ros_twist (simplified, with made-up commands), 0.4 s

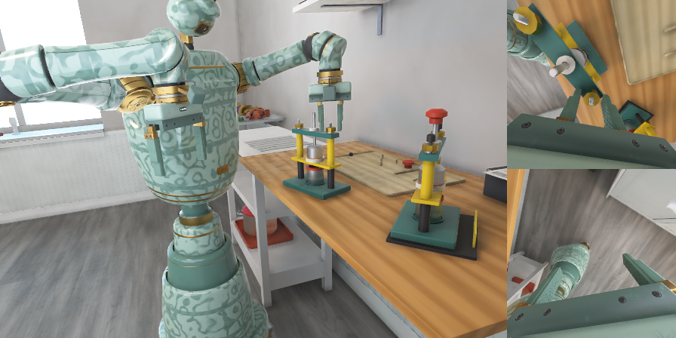R 326 -335 1080, 1 0 -100, 0 -100 0, 110. L 486 90 1083, 1 0 -100, 96 30 1, 38. Base. Camera 811 -784 1241, -54 79 -28, 83 55 -7

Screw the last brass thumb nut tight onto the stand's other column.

right_twist: {linear: {x: 0.000, y: 0.000, z: 0.000}, angular: {x: 0.00, y: 0.00, z: 0.00}}
right_gripper: {position: 0.110}
left_twist: {linear: {x: 0.000, y: 0.000, z: 0.000}, angular: {x: 0.00, y: 0.00, z: 0.01}}
left_gripper: {position: 0.000}
cmd_vel: {linear: {x: 0.000, y: 0.000}, angular: {z: 0.000}}
